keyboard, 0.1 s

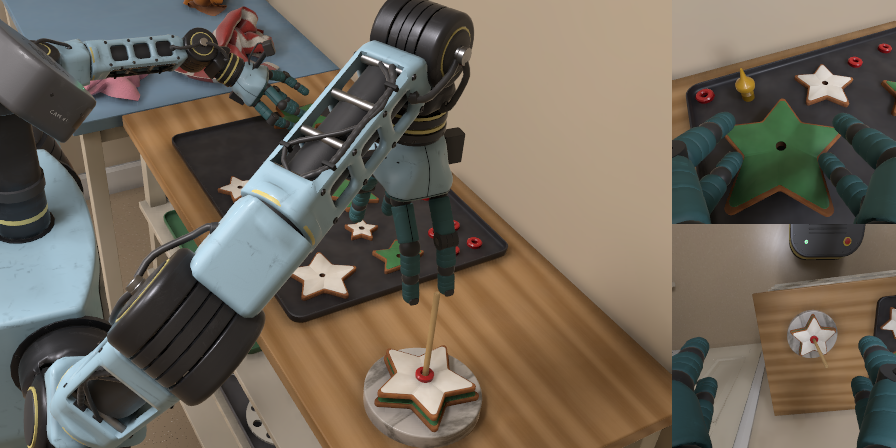R 84 542 674, 0 100 0, -37 0 93, 112, tips 19 -66 131, 19 66 131, -19 66 131, -19 -66 131. L -43 848 1463, 85 53 2, 2 0 -100, 75, tips 19 45 131, 19 -46 131, -19 -43 132, -19 37 131. Base. Camera 912, 2 61 79, 100 -4 0

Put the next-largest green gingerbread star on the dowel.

L> r24 s3
